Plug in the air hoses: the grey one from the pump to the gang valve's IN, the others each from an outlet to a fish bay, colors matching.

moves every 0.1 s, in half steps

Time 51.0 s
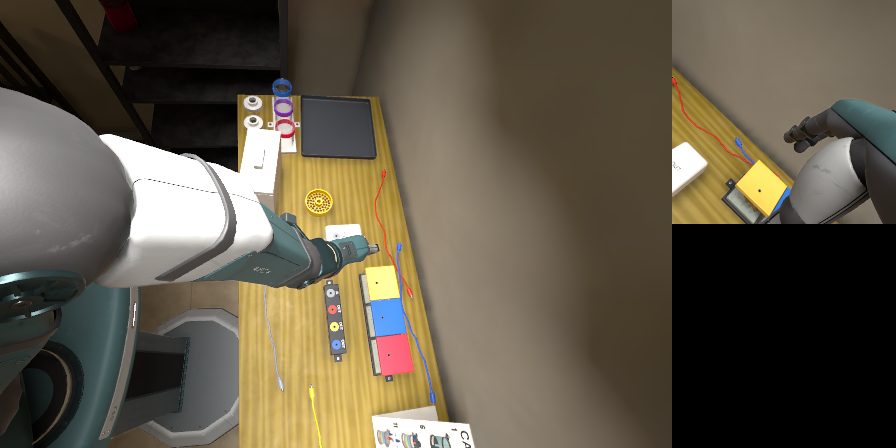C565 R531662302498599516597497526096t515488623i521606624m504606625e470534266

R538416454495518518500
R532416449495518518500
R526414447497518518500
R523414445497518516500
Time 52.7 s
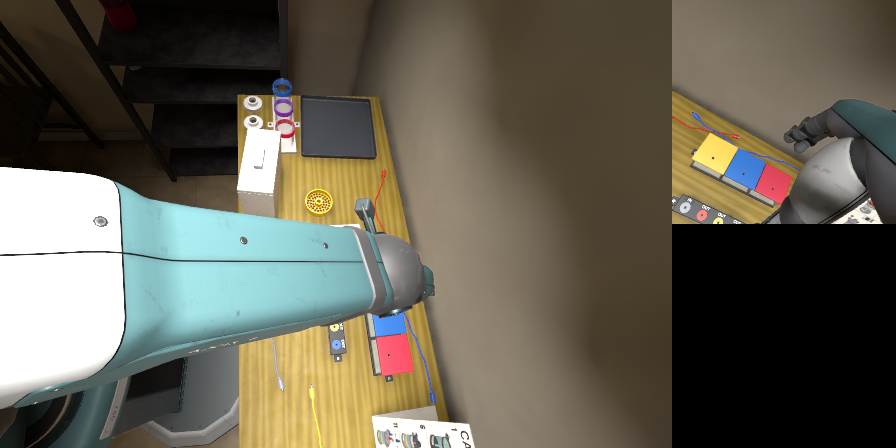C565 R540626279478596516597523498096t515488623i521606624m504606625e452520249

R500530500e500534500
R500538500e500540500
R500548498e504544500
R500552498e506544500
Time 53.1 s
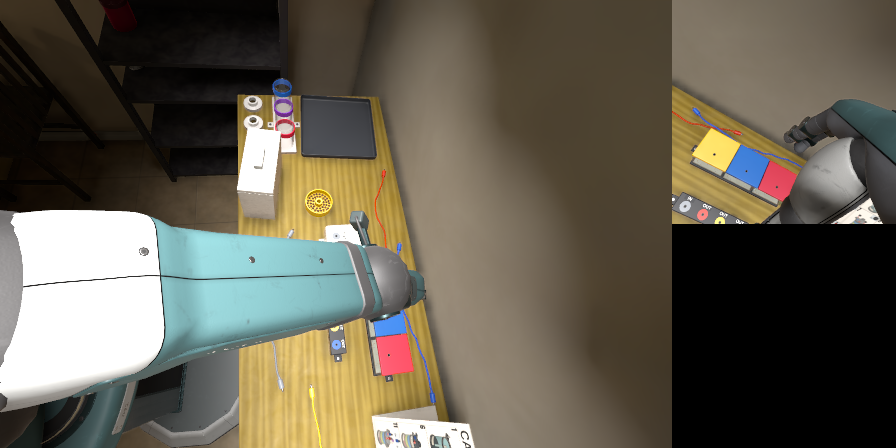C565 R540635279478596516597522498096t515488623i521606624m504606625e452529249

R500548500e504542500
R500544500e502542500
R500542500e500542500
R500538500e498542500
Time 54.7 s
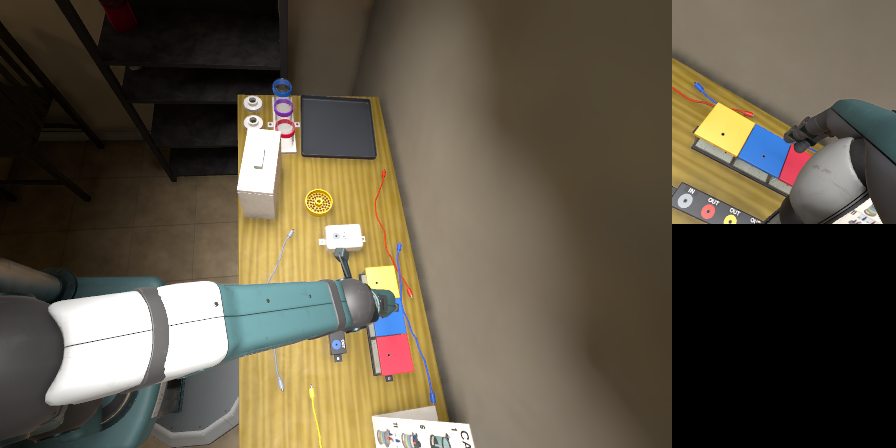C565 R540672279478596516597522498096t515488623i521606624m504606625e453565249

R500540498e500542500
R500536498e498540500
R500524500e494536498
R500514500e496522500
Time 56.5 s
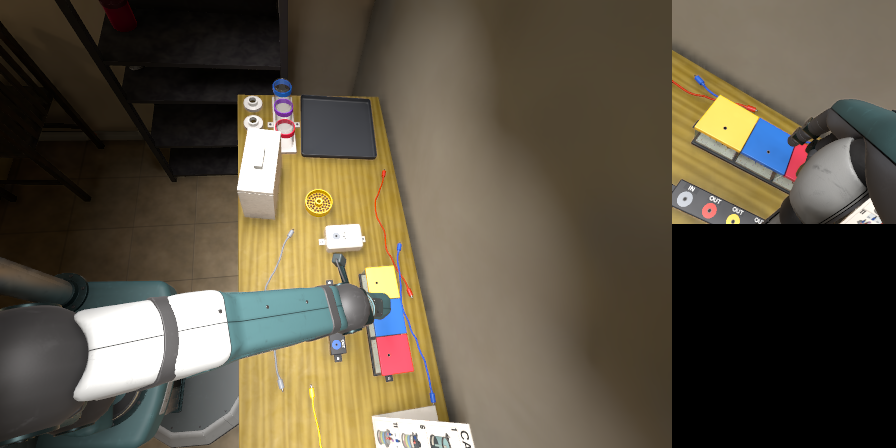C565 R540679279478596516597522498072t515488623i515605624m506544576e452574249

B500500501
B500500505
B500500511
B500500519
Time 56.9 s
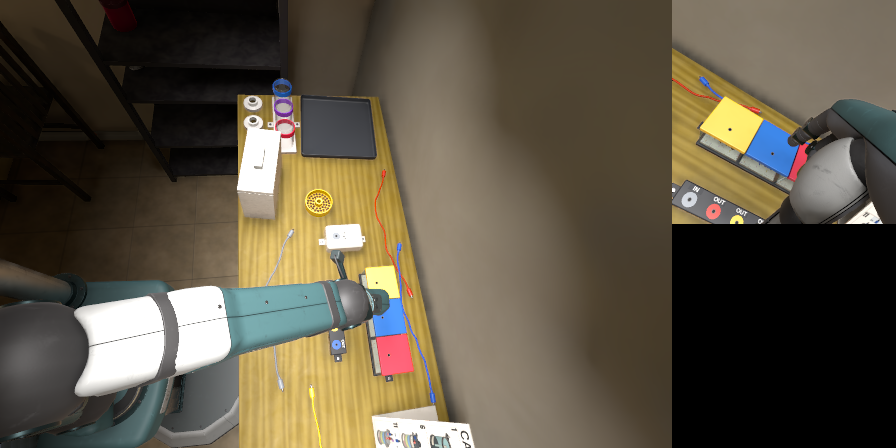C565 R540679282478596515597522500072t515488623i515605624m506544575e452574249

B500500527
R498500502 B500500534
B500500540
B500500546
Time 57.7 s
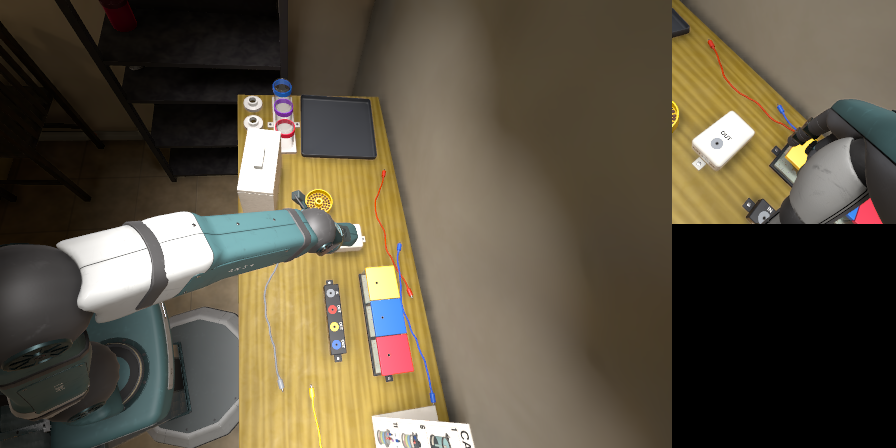C565 R522679318474596508594523527072t515488623i515605624m506544575e447574261

B500500572
B500500576
B500500579
B500500582
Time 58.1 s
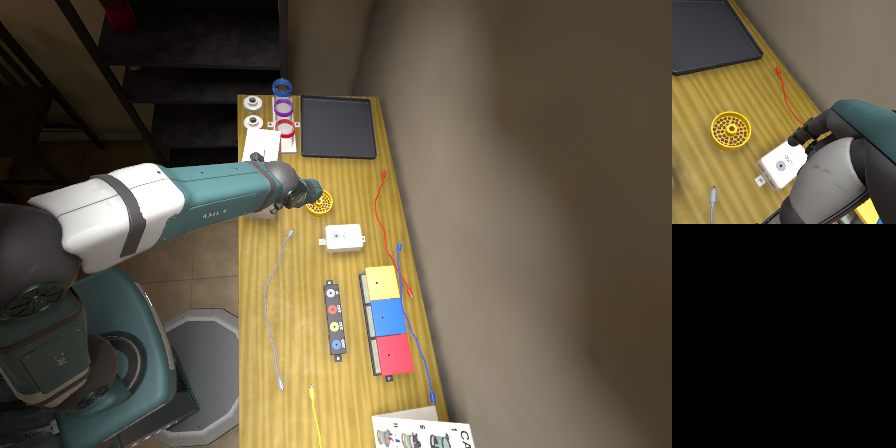C565 R501679343473596502585523548072t515488623i515605624m506544575e442574270

B500500584
B500500584
B500500585
B500500585
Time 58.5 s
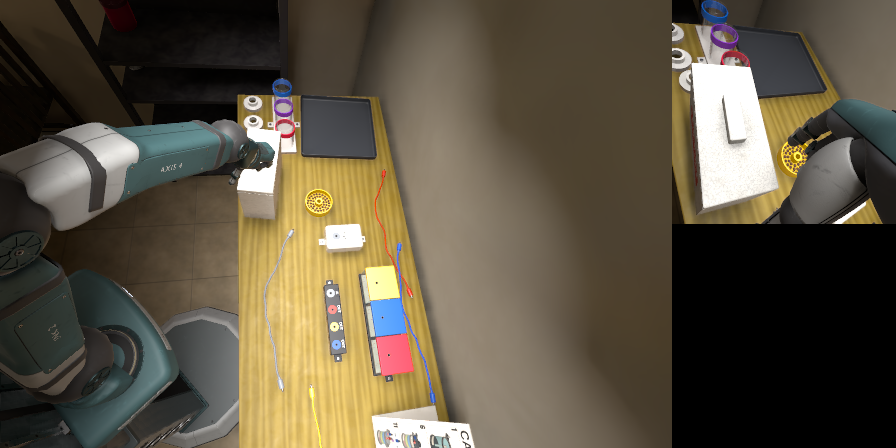C565 R472679364473596495570523568072t515488623i515605624m506544575e433574279

B500500584
B500500583
B500500582
B500500579
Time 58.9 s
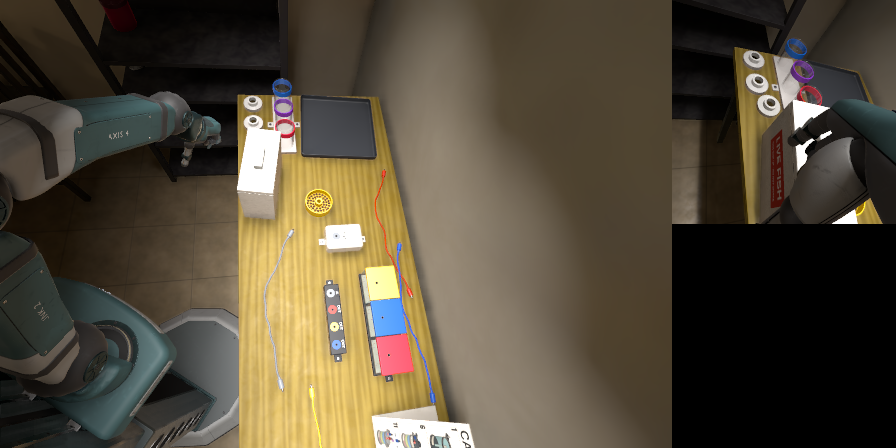C565 R439679376475596489551523583072t515488623i515605624m506544575e422574284

B500500576
B500500572
B500500567
B500500562
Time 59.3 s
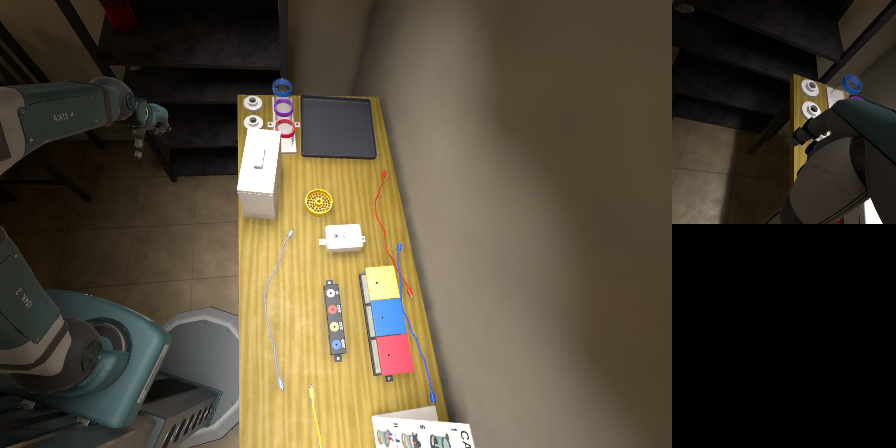C565 R410679381478596484533523592072t515488623i515605624m506544575e412574287

B500500557
B500500551
R502500500 B500500545
B500500539
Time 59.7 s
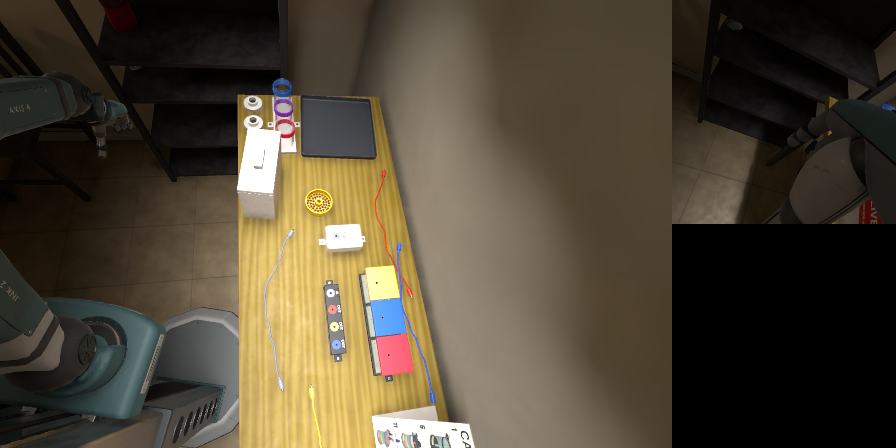C565 R389679380481596481519523596072t515488623i515605624m506544575e405574287

B500500532
B500500525
B500500518
R502500500 B500500510
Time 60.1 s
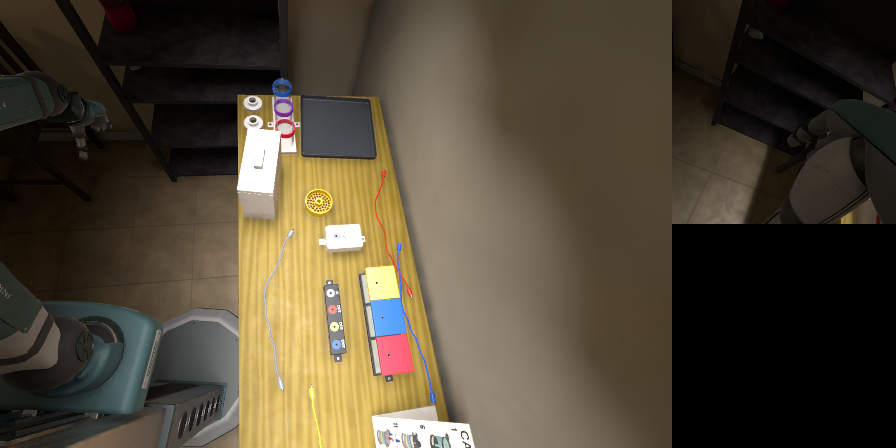C565 R379679378482596480512522597072t515488623i515605624m506544575e401574287

B502500504
B509500500
R500500502 B521500499
B535500499
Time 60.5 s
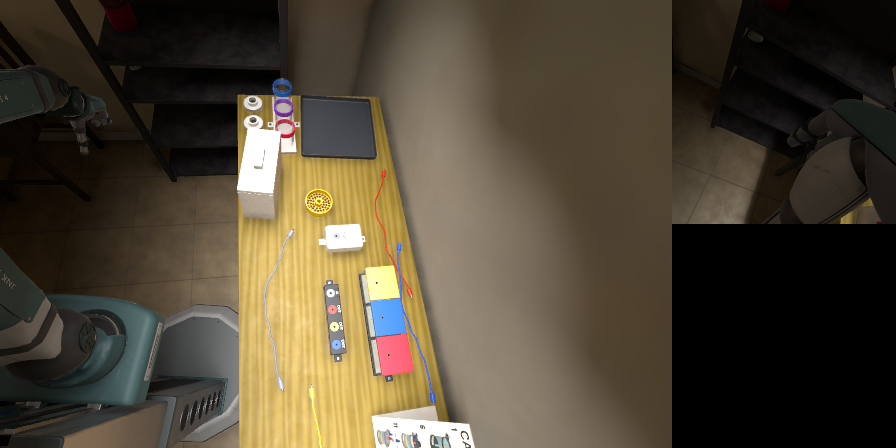C565 R379678384482596480512522597072t515488623i515605624m506544575e401574291

B546500499
B555500499
B561500499
B563500499
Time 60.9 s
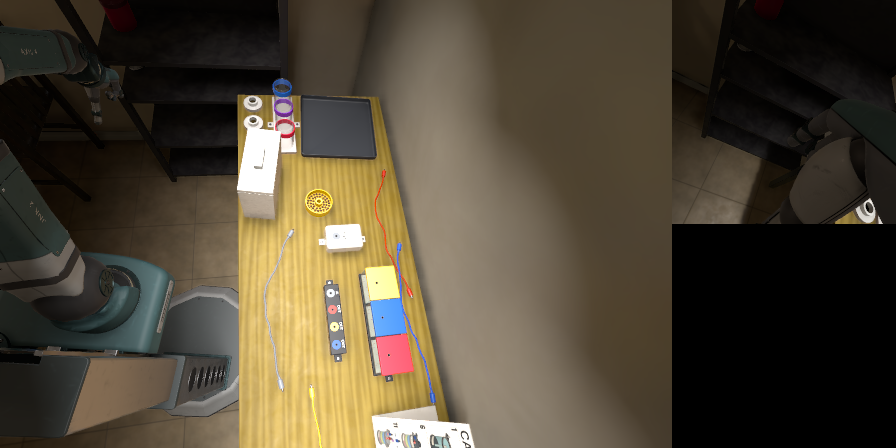C565 R382679408482596480512522597072t515488623i515605624m506544575e402574314

B561500498
B558500499
B551500499
B541500499
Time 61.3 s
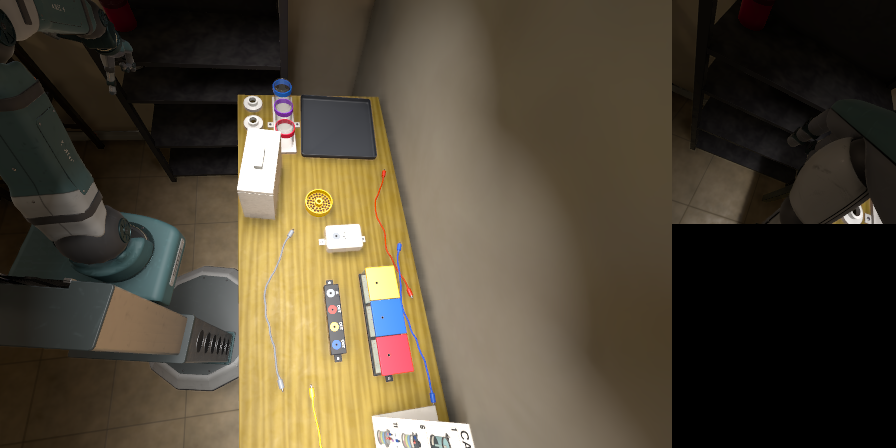C565 R384679432482596480513523597072t515488623i515605624m506544575e404574339

R500498498500500500500 B529500499
B516500500
hold
hold
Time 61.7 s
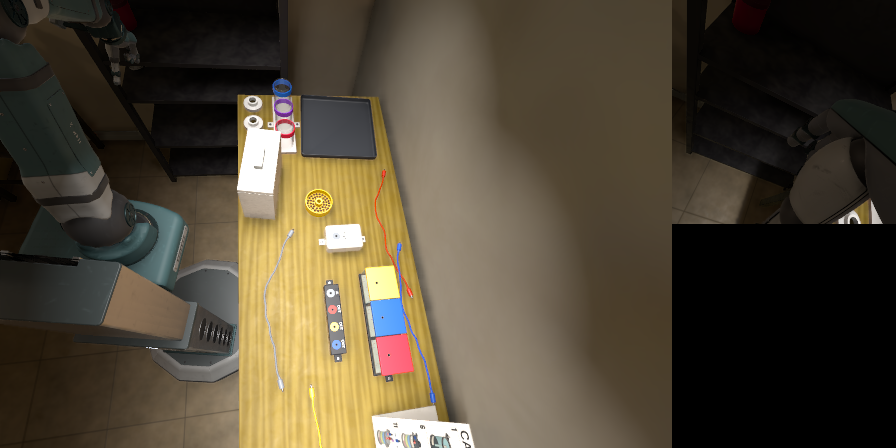C565 R384679438482596480513523597072t515488623i515605624m506544575e405574347

hold
hold
hold
E499500
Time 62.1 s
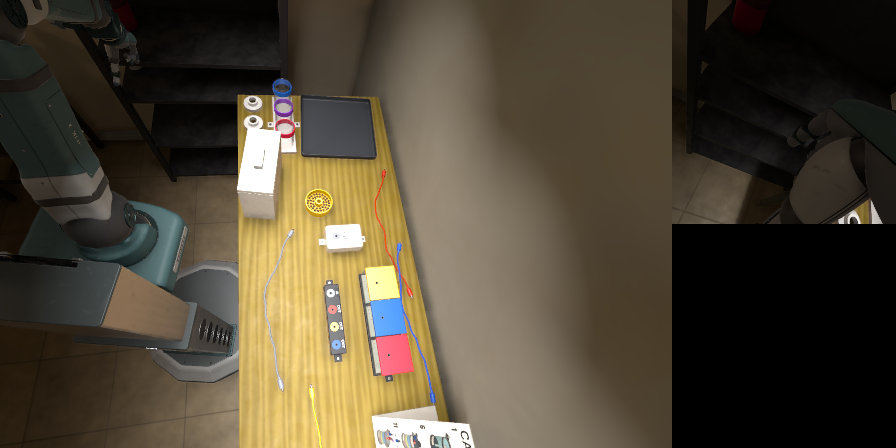C565 R384679438482596480513523597072t515488623i515605624m506544575e405574347

E486496
E460488
E426477
E394468
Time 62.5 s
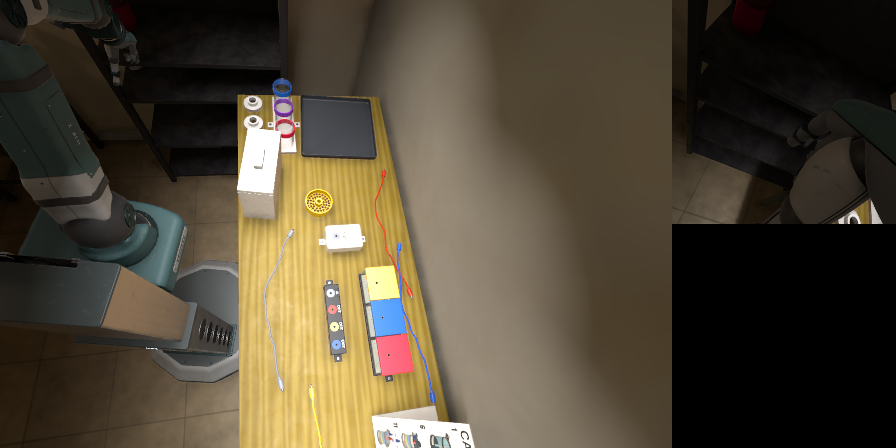C565 R384679438482596480513523597072t515488623i515605624m506544575e405574347

E370461
E357457
E356457
E370461
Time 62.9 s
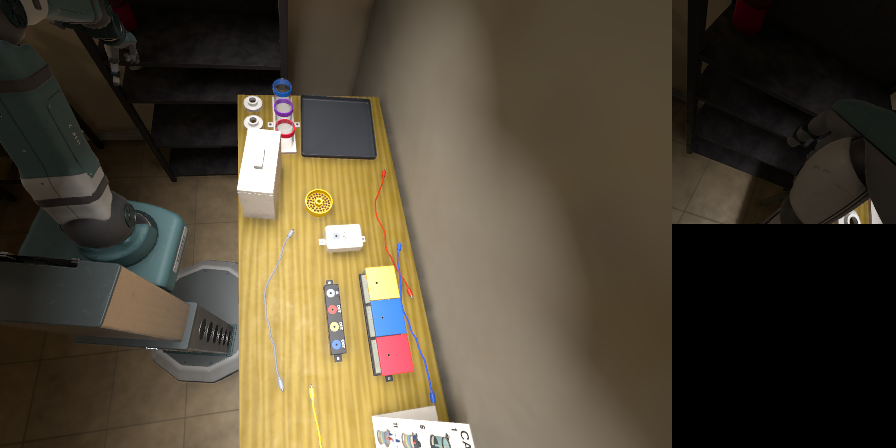C565 R384679438482596480513523597072t515488623i515605624m506544575e405574347

E396468
E431479
hold
hold
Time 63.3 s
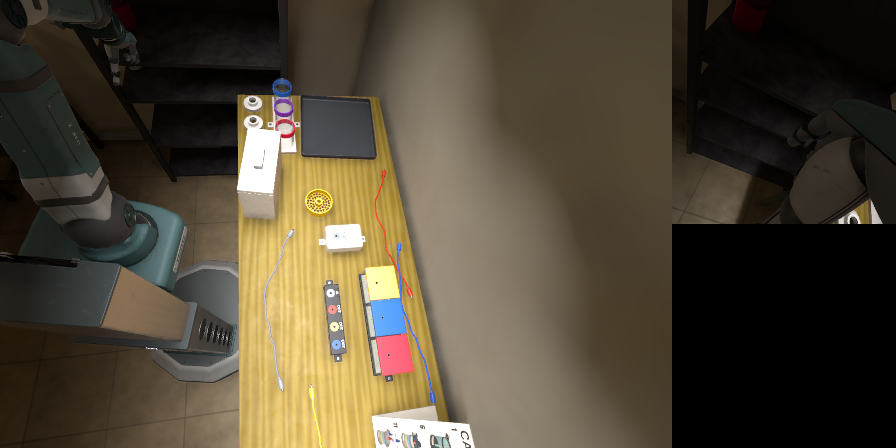C565 R384679438482596480513523597072t515488623i515605624m506544575e405574347

hold
hold
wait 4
R510500493500502500500t500502501i500496501
R524502486500506500500t500512502i500483499
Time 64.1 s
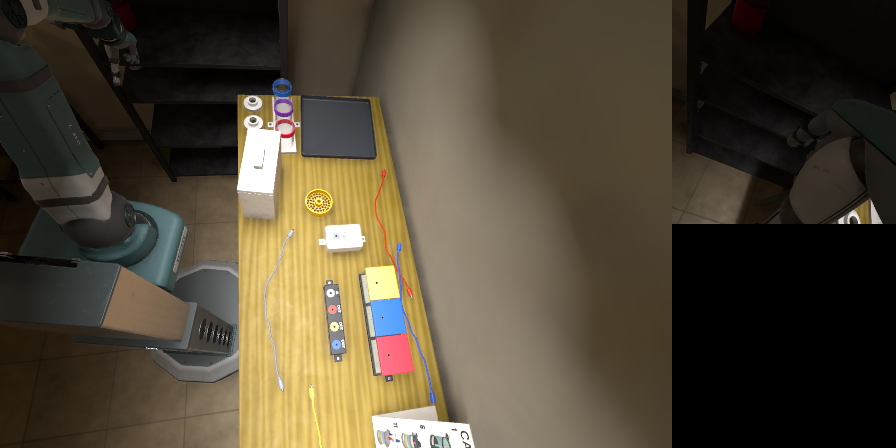C565 R385679438482596480513523597071t515488623i515604624m506544575e405574346

R546504474502510501500i500483498
R564508463502514501500t500513501i500486492
R582510453502518501500t500508500i501487484
R592510449503522499500i501489486
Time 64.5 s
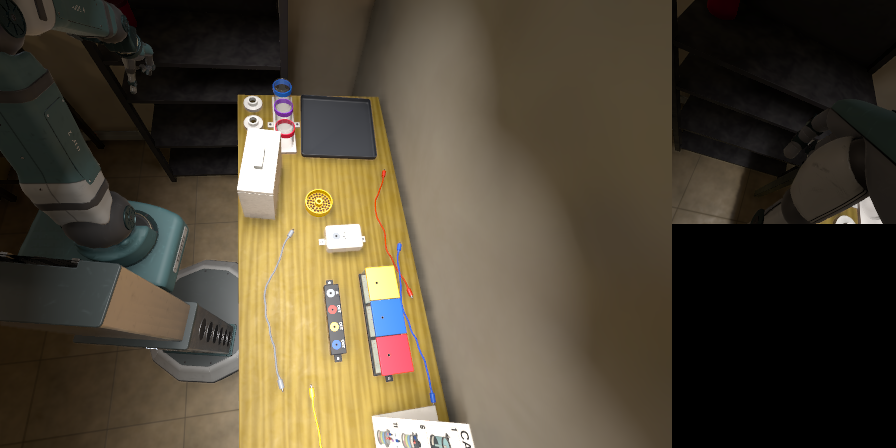C565 R397680430480596483523521595045t515503626i516582616m506544575e409571340

R598510447504524500500t500501497i501490491
R600510446503526499500t500505493i501491498
R600512446503526499500t500510485i500495500
R602512447503528499500t500511484i500495500
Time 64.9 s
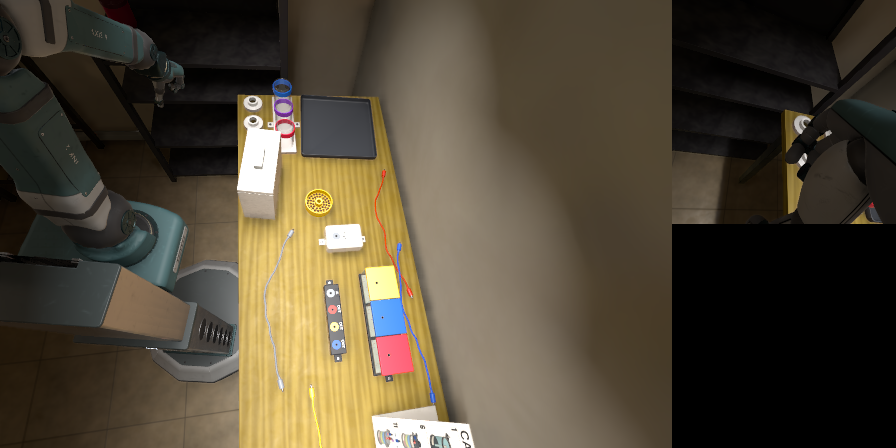C565 R417683419477597490540519590032t516510619i517570608m506544575e412569331

R603510445503530499500t500509488i500497500
R604510443503530499500t501509494
R604512443503530499500t501510498i500499500
R604512443501532498500t501502499i501496498m500500499
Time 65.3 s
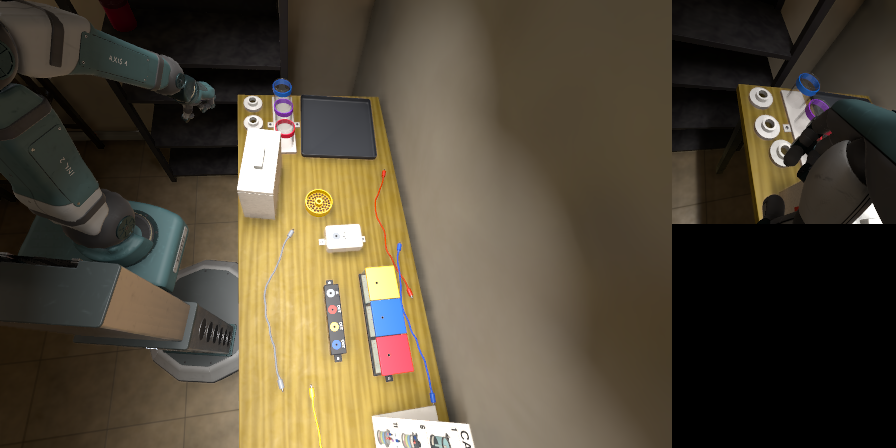C565 R437685408476597498559516579019t516522607i517568608m506544575e414568325

R604512443501532498500t500499500i500500499m500500499
R604510443503532497500t501502500i500501500m501500500
R605510441503534497500m500500501
R605510441502534496500t500502499i500499500
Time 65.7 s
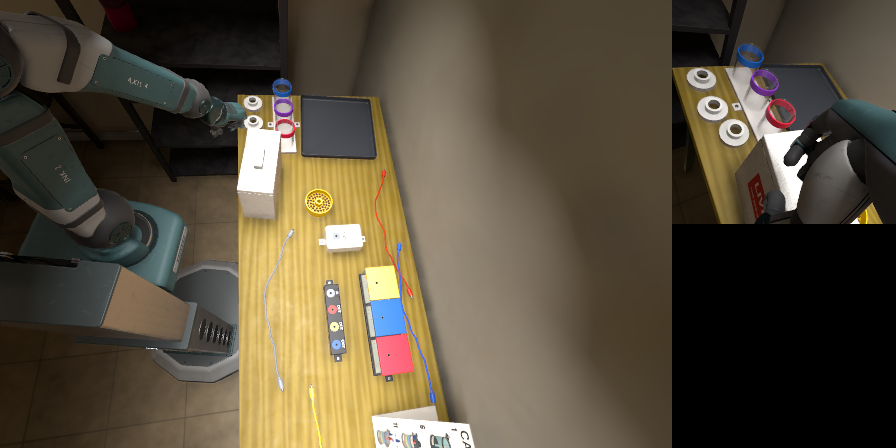C565 R457687397477597506577514562016t517525607i517568607m507543574e416568323

R603514440502532496500t500506498i501492498m500500498
R603514440502532496500t500501500i500500501m500500499
R603514440502532496500i500502501m500500501
R601518439502530496500m500500501
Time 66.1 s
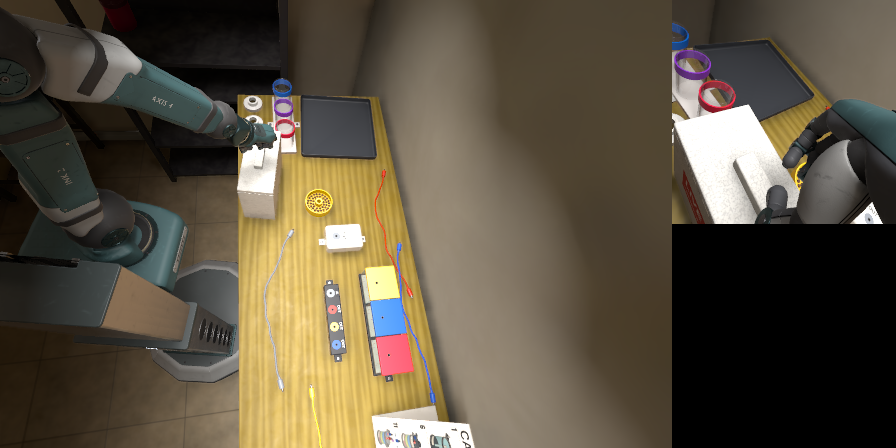C565 R478690386481597512590512543013t517527606i518566608m506543574e422569325

R600520441502528496500
R601522439502528496500
R601524439502526496500
R598526441502526496500
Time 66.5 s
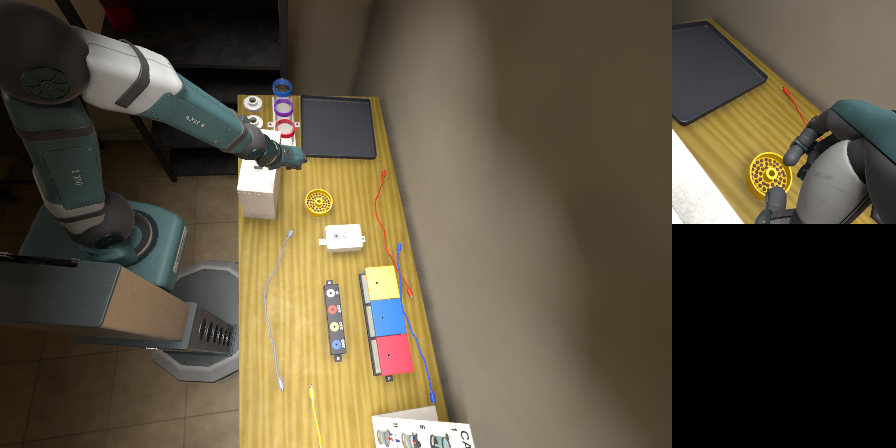C565 R498695374485597517597510524014t517526606i518567608m506543574e433571327

R597526442502524496500
R597528442500522496500
R597528442500520496500
R596528442500520496500
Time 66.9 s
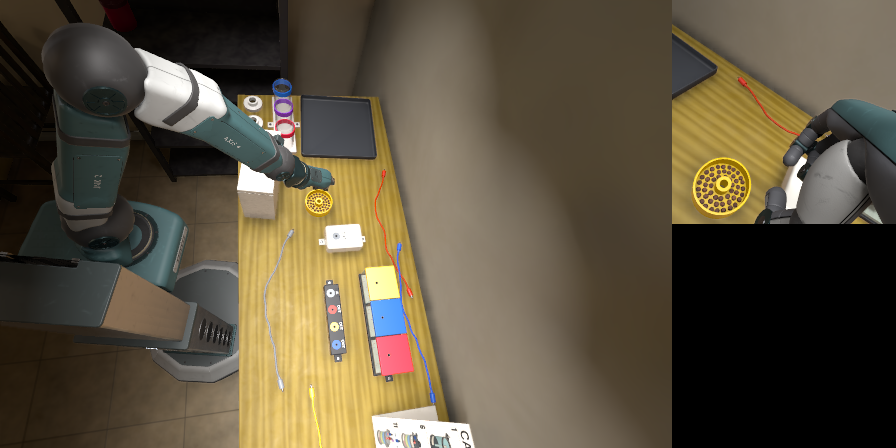C565 R518700364490597520599508507014t517526606i518567608m506543574e446576328

R596528442500520496500
R596528442501518494500
R595528443501516494500
R595528443500516496500
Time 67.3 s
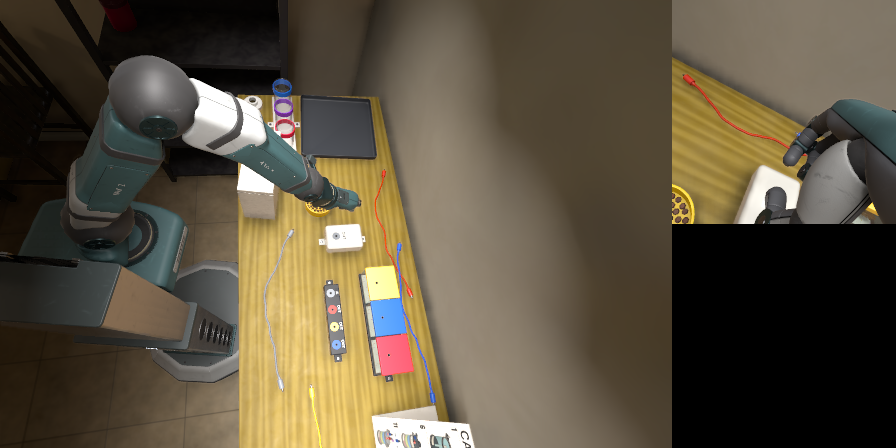C565 R538706352496598522600506494014t517526606i518567608m506543574e459584326

R595528443502516496500
R595528443502514496500
R595528443500514496500
R594528445500512496500
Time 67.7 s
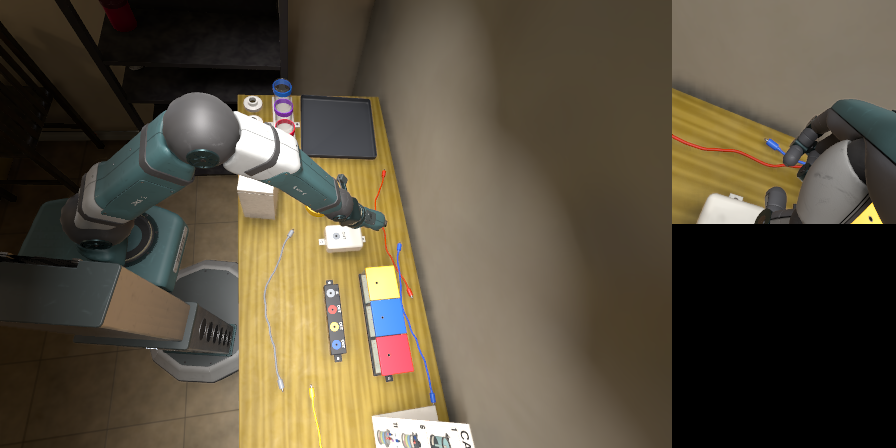C565 R558712341500597523599504483014t517526606i518567608m506543574e472594322

R592528444500512496500
R591528446501510494500
R583526451500510496500
R571522457500508496500
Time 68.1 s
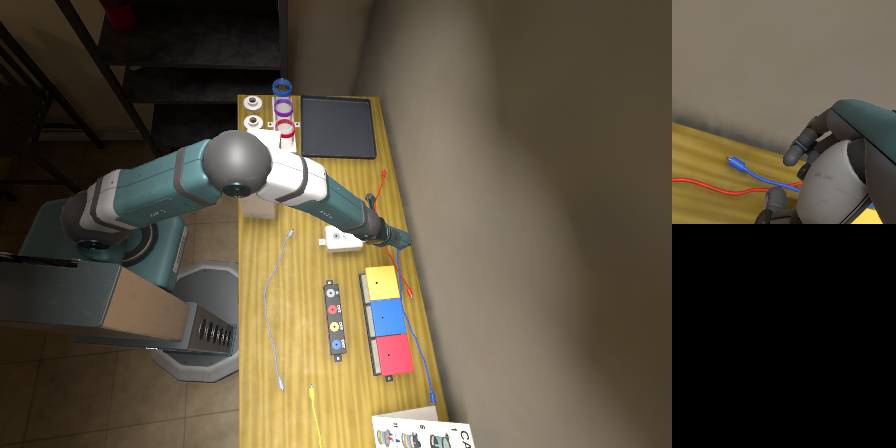C565 R577718330504597523597502476014t517526606i518567608m506543574e482606318

R551516468500506496500
R533510480
R516504489
hold
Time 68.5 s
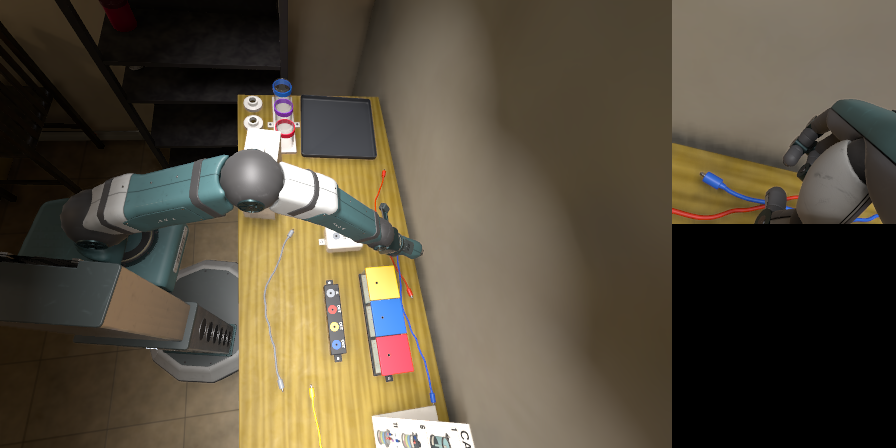C565 R585720326506597523596500473014t517526606i518567608m506543574e486613316

hold
hold
R504510502
R507524503
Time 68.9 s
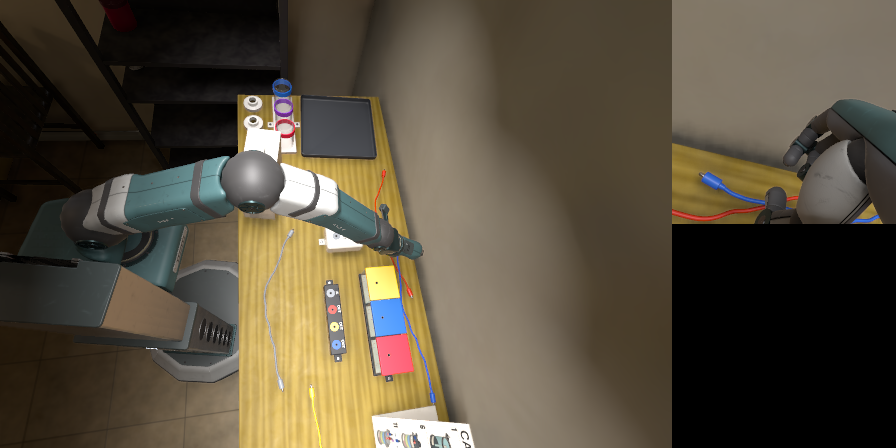C565 R585722326506597523596500473014t517526606i518567608m506543574e486613316

R514546508
R518564510502500501500
R519574511
R519570511501500498500
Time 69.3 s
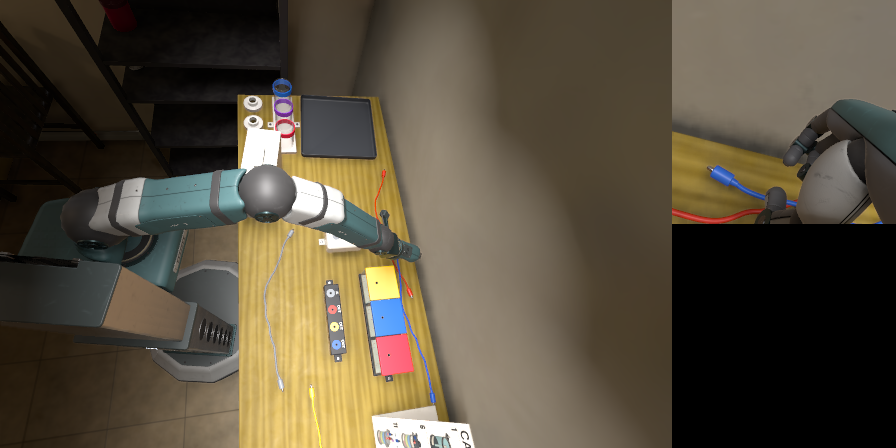C565 R589735328506597523596501473014t517526606i518567608m506543574e491625317

R514552508
R508532506
R505514502
hold
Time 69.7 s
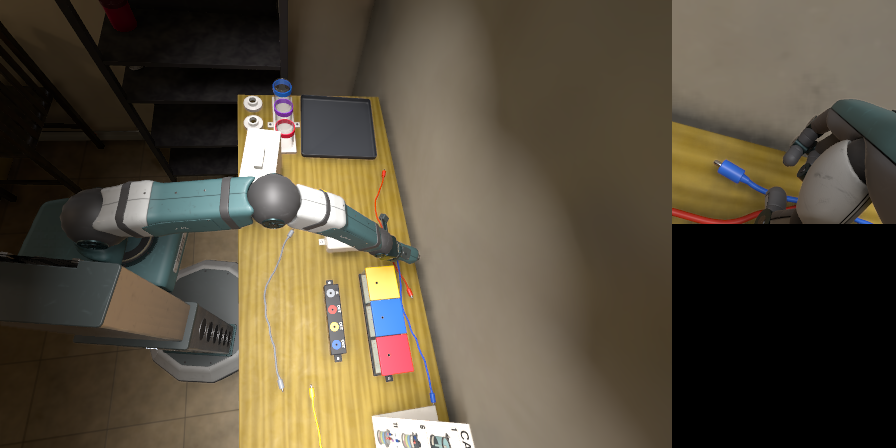C565 R591742329506597524596500473014t517526606i518567608m506543574e493633318

R500498500
hold
R499500502i500499500
R502506505500500500500t500503499i500497499m500500499
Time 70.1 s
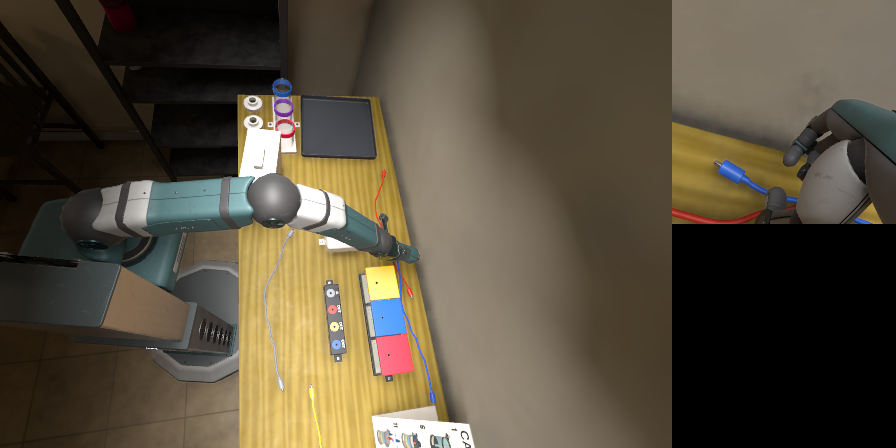C565 R591742329507597524596500473014t517526606i518567608m506543574e493633318

R507514510t500501500i500499500m499500500
R511524516500498500500t500504499i500497499m500500499
R512532518t500499500i500500501m500500501
R511530516500498500500t500500501i500500501
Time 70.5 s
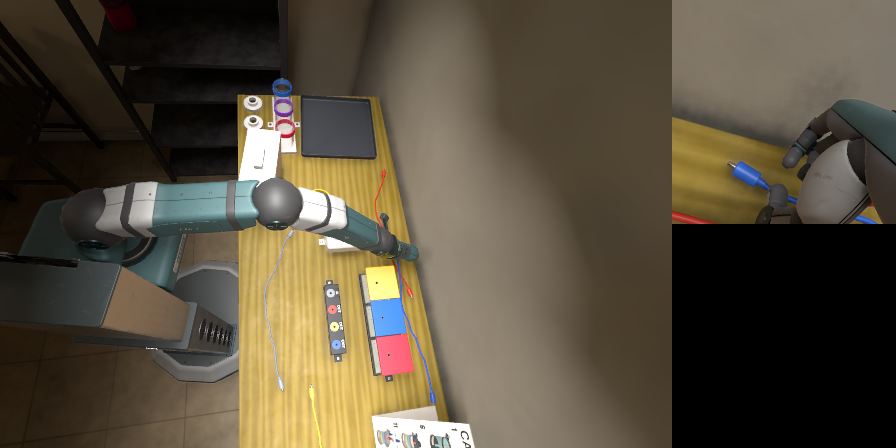C565 R593747332506597524597500475011t517529606i518565608m506543574e494639319

R506524511t500499501i500501500
R503518508
R504518506
R503520503
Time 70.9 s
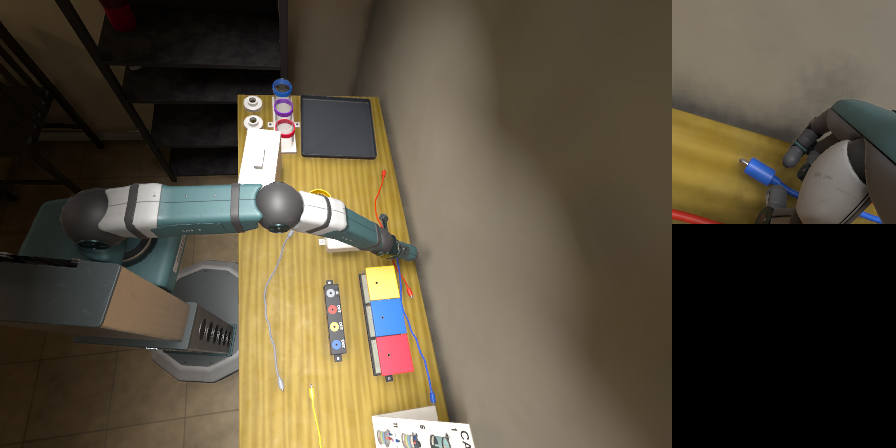C565 R594752334506597524597500475012t517528607i518566608m506543574e495644320

R502518501
R498516499
R500512500
hold
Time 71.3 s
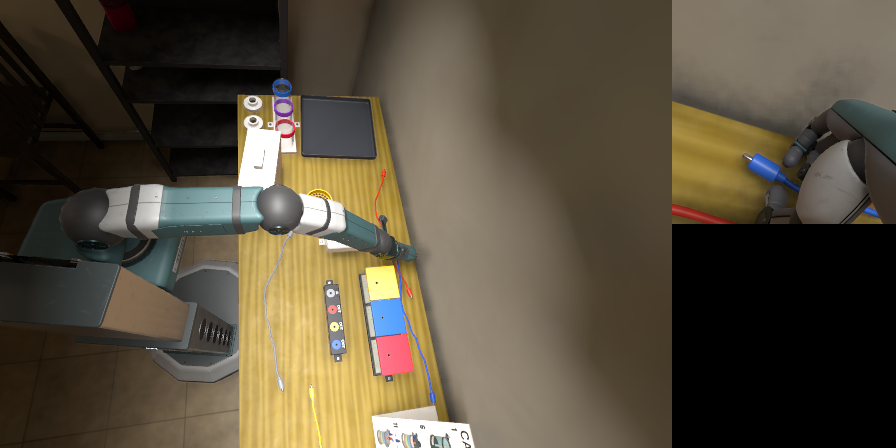C565 R594754334506597524597500475012t517528607i518566608m506543574e495647320

hold
R500510500t500501500
hold
R498516499
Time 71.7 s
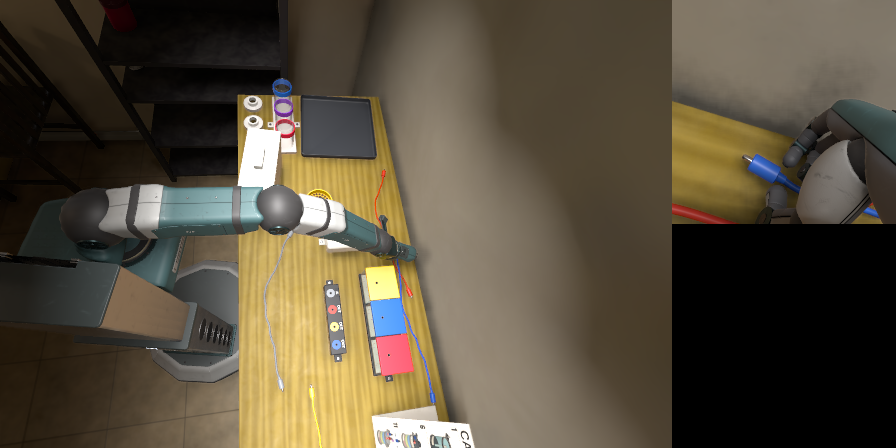C565 R594754334506597524597500475012t517528606i518566608m506543574e495647320

R498518499
hold
hold
hold
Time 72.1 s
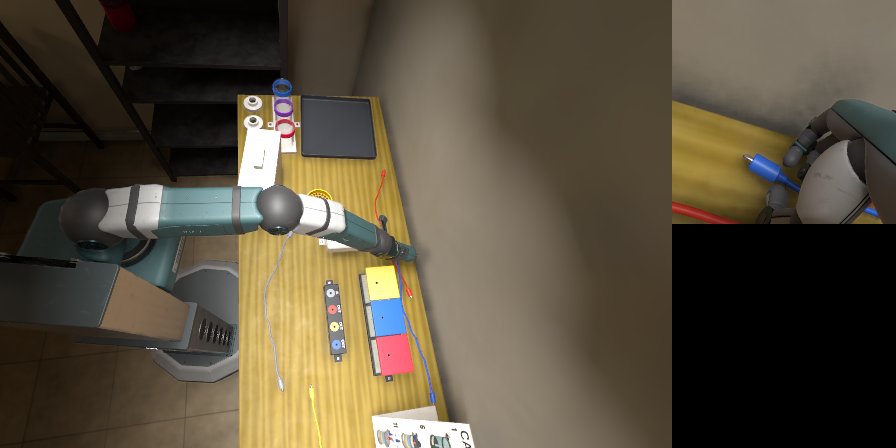C565 R594754334506597524597501475012t517528606i518566607m506543574e495647320

hold
hold
R498508499
R496500500498498499500
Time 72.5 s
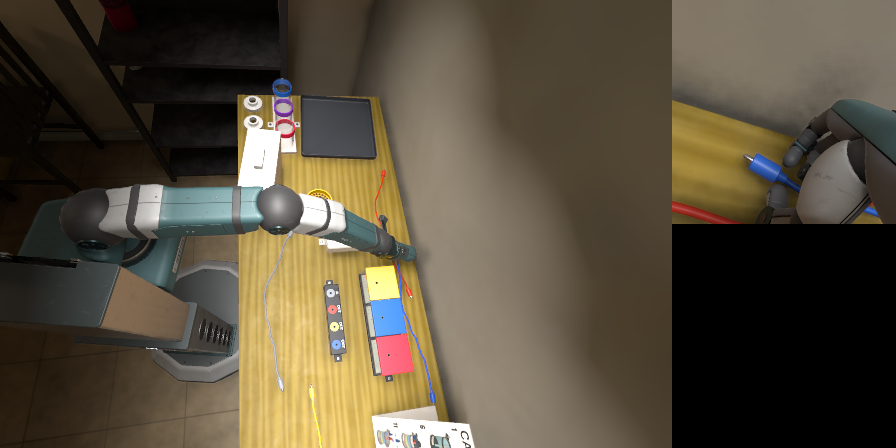C565 R594754334505597524597501475011t517528606i518566607m506543574e495647320

hold
R496500498501500498500
hold
hold
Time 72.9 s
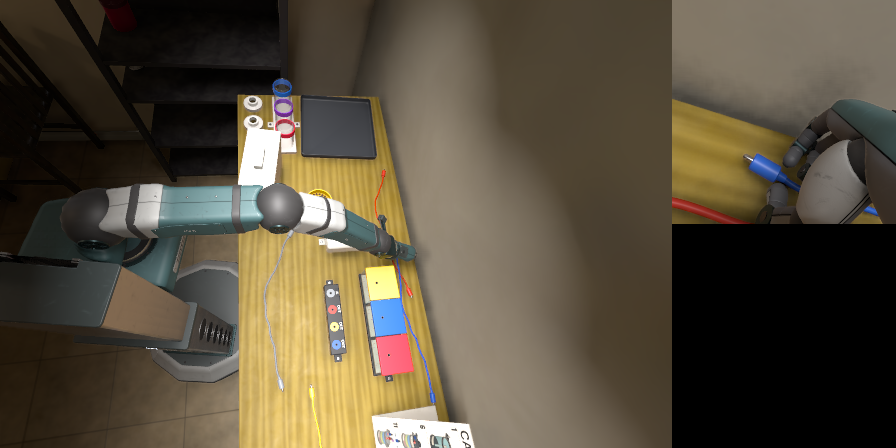C565 R594753334506597524597500476010t517529606i518566607m506543574e495646320

hold
Rt500504500i500495500
hold
hold
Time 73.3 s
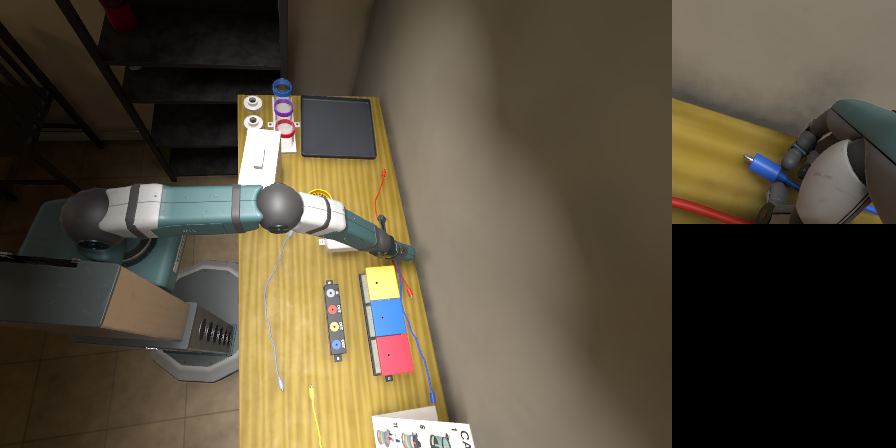C565 R593753334506597524597500476007t518531607i518562608m506543574e495646320

Ri501495500
Ri501495500
Rt500500499i501495500
Rt500498500i500495500
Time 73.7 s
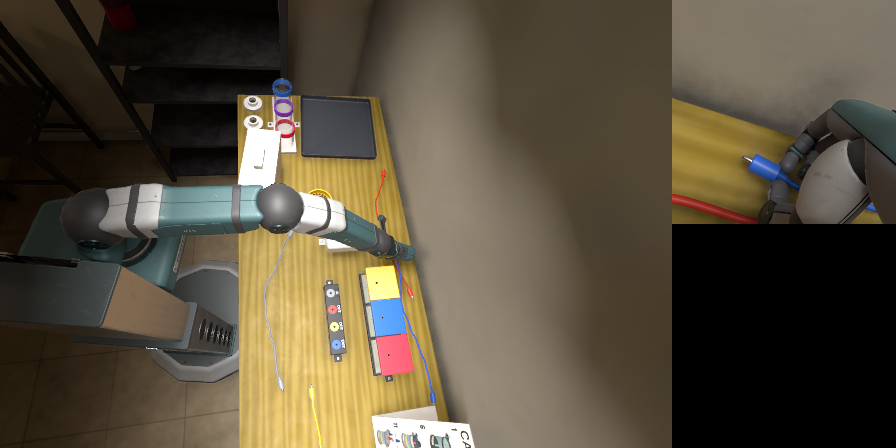C565 R594754334506597524597500476003t518532606i519557608m506543574e495646320

Ri500495500
Ri501495500
Ri501495499
Ri500499500
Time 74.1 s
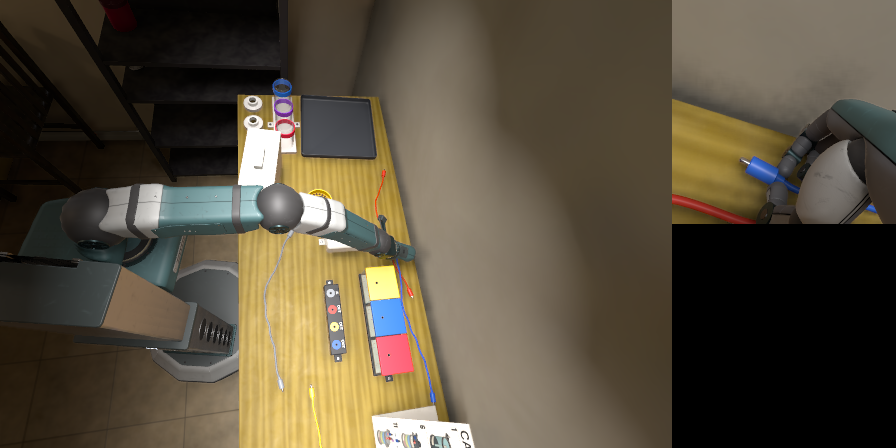C565 R594754334506597524597500476002t518530607i520552608m506543574e495646320

Rt500506498i500496497m500500499
Rt501511495i502492494m500500497
Rt501515493i502489492
Ri502489493m500500497
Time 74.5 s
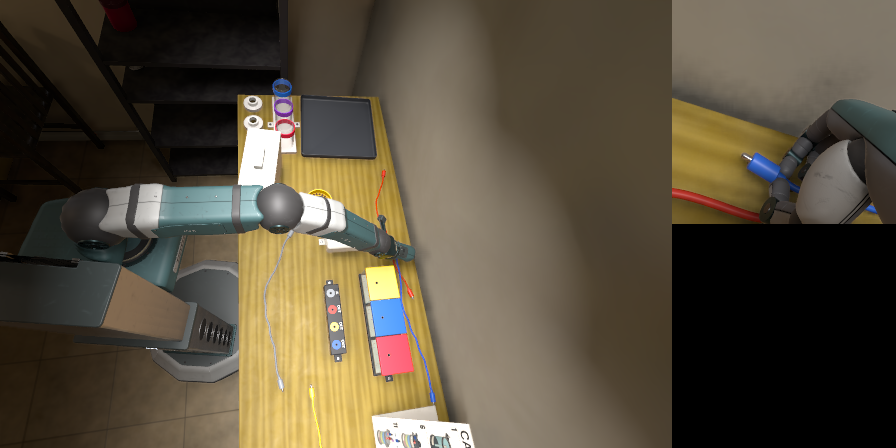C565 R594754334506597524597500476000t518534606i520551607m506543572e495646320

Ri502490494m500500497
Rt501507497i501492497m500500497
Rt501508496i501492496m500500497
Rm500500497
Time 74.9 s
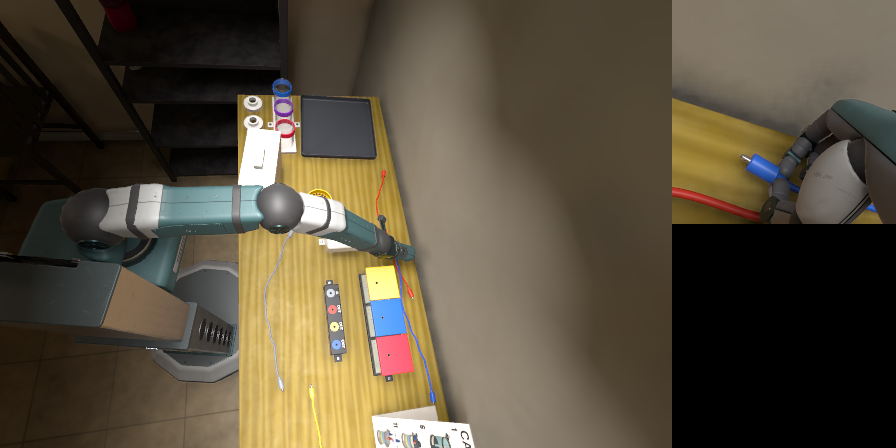C565 R594754334506597524597500476000t518535606i519551608m506544568e495646320

Ri502491495m500500497
hold
Rm500500497
hold
hold
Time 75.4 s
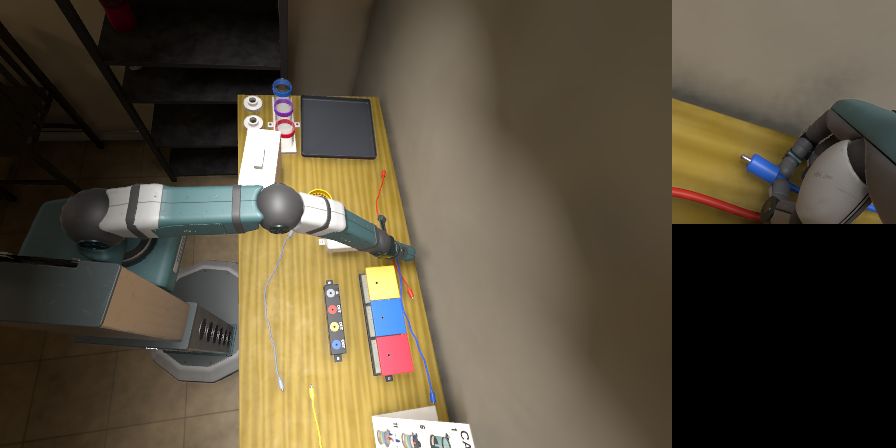C565 R594754334506597524597500476000t518535606i519551608m507544564e495646320

R500492500m500501499
R500482500
R500470500
R500464500
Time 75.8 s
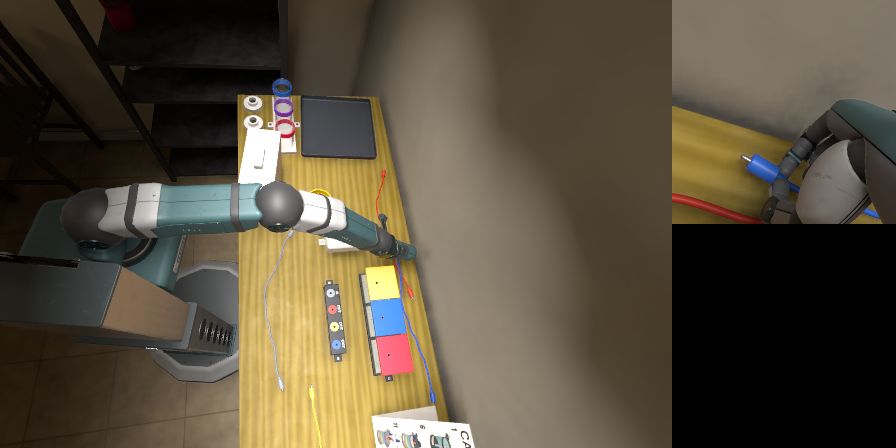C565 R594750334506597524597500476000t518535607i519551608m507544563e495643320

R500466500
R500476500
hold
hold
